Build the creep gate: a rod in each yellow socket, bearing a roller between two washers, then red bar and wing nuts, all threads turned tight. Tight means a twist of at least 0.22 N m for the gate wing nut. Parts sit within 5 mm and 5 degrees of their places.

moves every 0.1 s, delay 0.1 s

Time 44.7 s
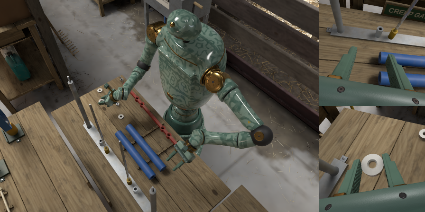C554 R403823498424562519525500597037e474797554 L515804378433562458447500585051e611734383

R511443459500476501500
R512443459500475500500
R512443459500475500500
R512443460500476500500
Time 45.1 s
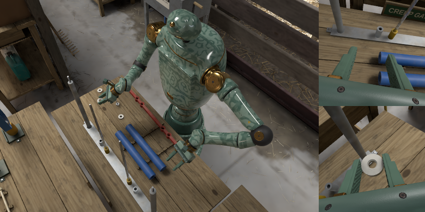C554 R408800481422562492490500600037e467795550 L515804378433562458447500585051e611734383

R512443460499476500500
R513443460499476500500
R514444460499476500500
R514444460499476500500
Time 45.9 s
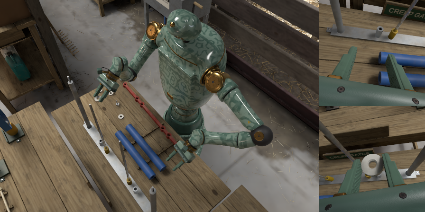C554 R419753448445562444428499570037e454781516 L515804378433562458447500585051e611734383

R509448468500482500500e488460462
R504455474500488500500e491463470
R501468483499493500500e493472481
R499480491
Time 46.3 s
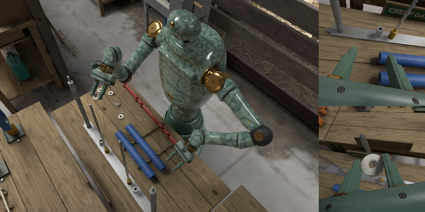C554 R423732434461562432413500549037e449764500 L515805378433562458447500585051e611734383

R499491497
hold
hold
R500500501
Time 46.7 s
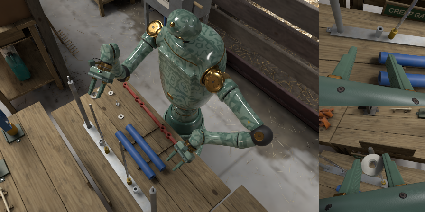C554 R423726431463562430412500547037e448760498 L515805378433562458447500585051e611734383

hold
hold
R500500501
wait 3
R497500495
R494500489
R491500481
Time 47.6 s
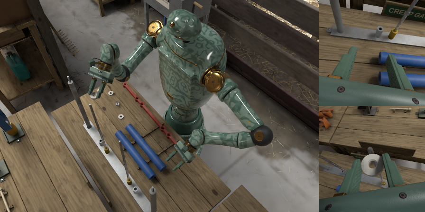C554 R422727431463562431412500547037e448759498 L515804378433562458447500585051e611734383

R490502477
R492507481
R496512490
R499522497
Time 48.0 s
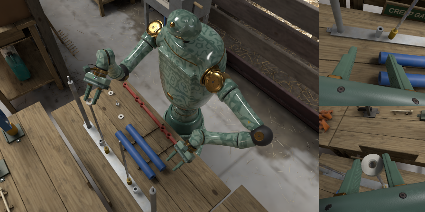C554 R419728423463562431412500547037e446757497 L515805378433562458447500585051e611734383

R500532500e506523512
R500544501e509530518
R501552501e509533523
R501556501e509532527
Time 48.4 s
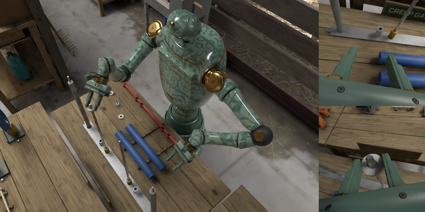C554 R418741422463562431412500547037e449766502 L515804378433562458447500585051e611734383

R500557501e510529527
R500557501e511526527
R500557501e511523526
R501557500e511520524
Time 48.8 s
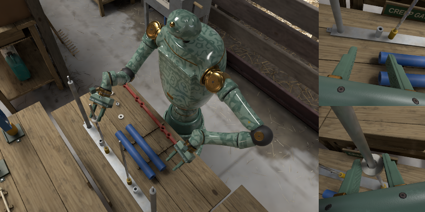C554 R418765422463562431412500547037e453778513 L515804378433562458447500585051e611734383

R501557501e510518523
R500557501500500499500e510515521
R500556501e510513518
R500556500e510511515
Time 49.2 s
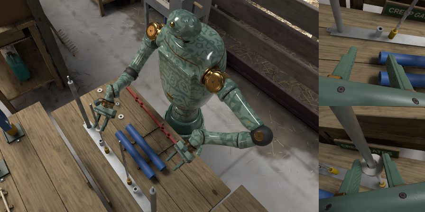C554 R418789422463562431412500547037e457786523 L515805378433562458447500585051e611734383

R501557501e510510512
R501556501e509507509
R500556500e509506505
R500556500
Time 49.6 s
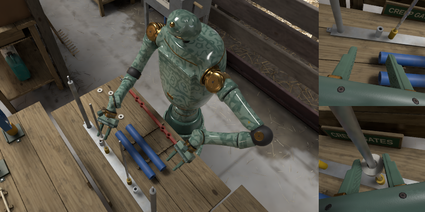C554 R418813422463562431412500547037e461790528 L515804378433562458447500585051e611734383

R501554500
R501546501e498498497
R500536501e497497495
R500522501e499498495
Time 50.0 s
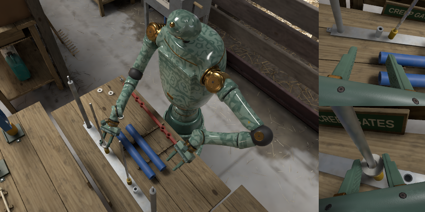C554 R418835422463562431412500547037e463790527 L515804378433562458447500585051e611734383

R500513501
hold
hold
R500500501
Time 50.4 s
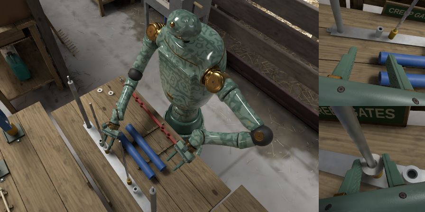C554 R418842422463561430412500547037e463790526 L515804378433562458447500585051e611734383

hold
R500499500500500500500
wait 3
R500499501500500500524 L500499500500500500504
hold
hold
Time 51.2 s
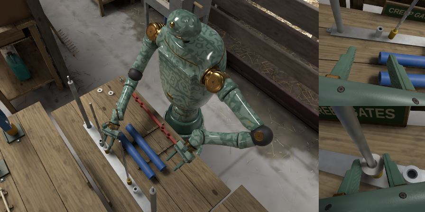C554 R418842422463562430412500547054e462790526 L515804378433562458447500585055e611734383

L501500501
L500500501
L496501506500501500500
L489503514500504499500
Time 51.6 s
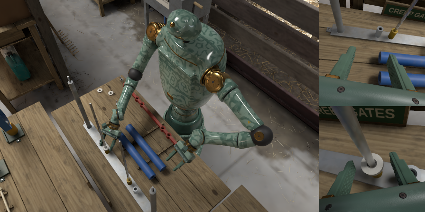C554 R418842422463562430412500547060e462790526 L515805378433562458447500585055e611734383

R502500504 L479508529500507499500
R504499509 L469513543500511499500
R508497519500501500500 L462515553500513498500
R512494529 L460516556500514498500
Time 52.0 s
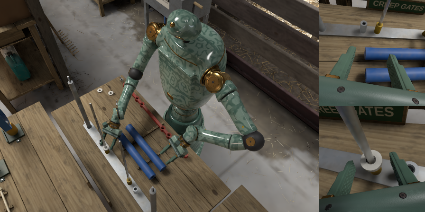C554 R419841424463562430412500547060e463791528 L505809392430563466457501590055e605742382

R511489540500502500500 L459515556500514498500
R506483547500504500500 L460516556500515498500e452536505
R499477554500506499500e509503552 L459516558501515498500
R494473558500507499500e507499553 L460516557501515499500
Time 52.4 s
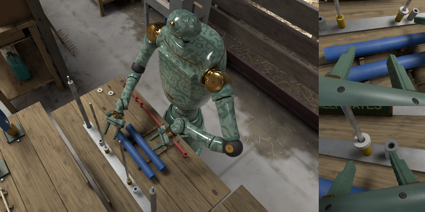C554 R422836441460562432414500551060e466794545 L488816415426565481477502597055e586760383

R492471560500507500500e505494553 L461516556500514499500
R492471561500507500500e504489554 L460516557500514498500
R492471560500507500500e504484553 L460516557501514498500
R492471561500508500500e504479553 L460516557501515498500
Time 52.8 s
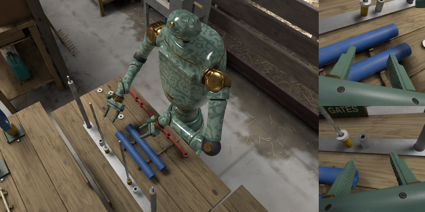C554 R419824466454562436419500559060e468792567 L471823439426567497497502600055e565772389

R492471561500508500500e504474553 L462516556500515498500
R491471562500508500500e504468553 L461516557500515498500
R491472560500507500500e504463550 L461516556501514498500
R492473556500507500500 L461516556501514498500
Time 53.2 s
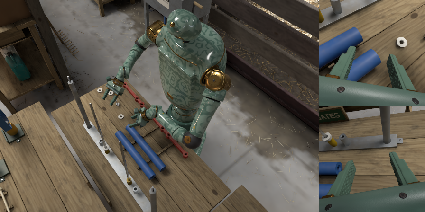C554 R416812491447562442426500567060e470782589 L454830462429569512518501598055e543777401

R495479542500506500500 L463517554501514498500
R497485528 L465518551500514498500
R498492515500502501500 L473523539500511499500
L482529526501507499500
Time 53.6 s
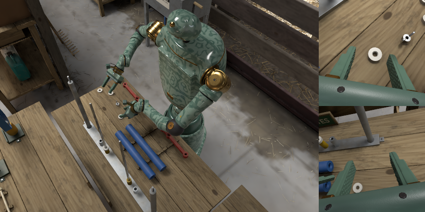C554 R414804507444562445430501572060e471767604 L438837485434571526537500593055e522775418

L491527512
L497520503
L501512499500500500500
hold
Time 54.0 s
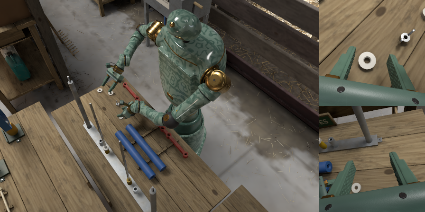C554 R414804508443561445431500572060e472766605 L435847490436571529541499591055e517775429

L501501498
hold
hold
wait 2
L500500499
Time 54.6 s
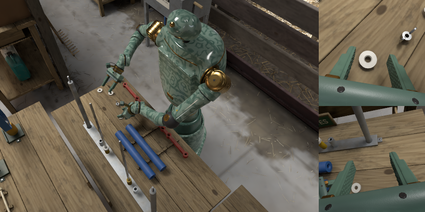C554 R414804508443561445431500572060e472766605 L435848489436571529541500591055e517776430

hold
hold
hold
L498506501
L496513501
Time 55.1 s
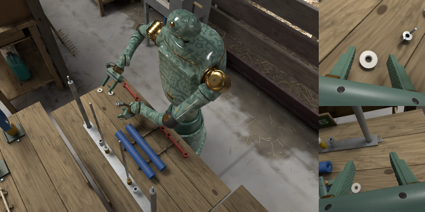C554 R414804508443561445431500572060e472766605 L435848489436571529541500591055e517776430

L496520502
L496522502
L498517501
L499509501
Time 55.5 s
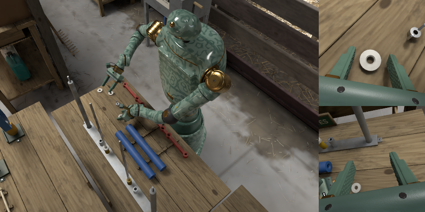C554 R414804508443561445431500572060e472766605 L433857490436571529541499591055e517777437

L500503500
hold
hold
L500500500500500500460
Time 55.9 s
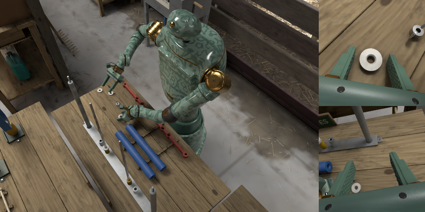C554 R414804508443561445431500572060e472766605 L433858490436571529541499591055e517778440

L500500500500500500460
L500500500500500500464
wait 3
L500495500
L501488499
